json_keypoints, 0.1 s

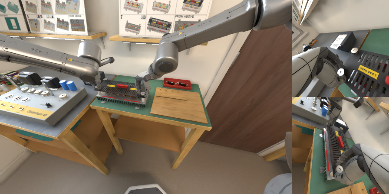R 547 -27 95, -1 1 -100, 80 61 0, 17, tips 16 34 133, 26 67 135, 7 69 135, -11 43 68. L 632 235 94, -1 1 -100, -73 -68 0, 18, tips 16 -34 133, 26 -68 135, 7 -69 135, -11 -44 67. Base. Head -5 41. Camera 141 -8 420, 75 -6 -65, -8 -100 0
{"right": {"points": [547.8, -27.7, 214.9, 532.0, -38.3, 94.9, 561.8, -15.7, 94.8], "thumb": [15.9, 34.3, 133.3], "index": [26.5, 67.2, 135.5], "middle": [7.1, 68.6, 134.8], "ring": [-10.8, 43.5, 67.8]}, "left": {"points": [633.0, 233.9, 214.4, 618.5, 221.9, 94.4, 646.0, 247.6, 94.4], "thumb": [16.0, -34.3, 133.3], "index": [26.1, -67.7, 134.8], "middle": [6.7, -68.5, 134.8], "ring": [-10.6, -43.9, 67.0]}, "base": [0.0, 0.0, 0.000], "head": [-0.082, 0.708]}

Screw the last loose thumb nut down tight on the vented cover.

{"right": {"points": [546.1, -25.1, 215.3, 534.5, -28.8, 95.4, 555.8, -21.8, 95.2], "thumb": [16.7, 48.3, 128.9], "index": [24.7, 58.2, 132.5], "middle": [6.7, 60.9, 131.9], "ring": [-10.8, 43.5, 65.7]}, "left": {"points": [631.4, 235.5, 214.5, 620.1, 232.8, 94.5, 642.1, 239.1, 94.4], "thumb": [16.7, -47.9, 128.9], "index": [24.7, -59.8, 132.3], "middle": [6.6, -61.4, 132.0], "ring": [-10.6, -43.9, 64.0]}}
